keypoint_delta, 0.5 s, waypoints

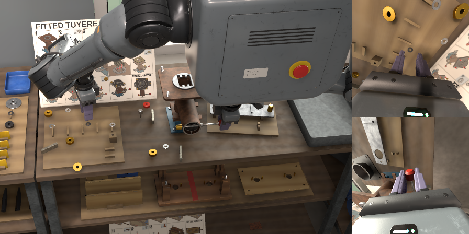R 199 1155 1183, -4 96 29, 16 29 -94, 24. L -256 1212 1270, 0 100 0, -41 0 91, 32. Base. Camera 2075, 3 69 72, 100 -4 0

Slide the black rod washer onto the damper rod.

R499499499501507479493494522 L499516499502499495497499506 B500500500
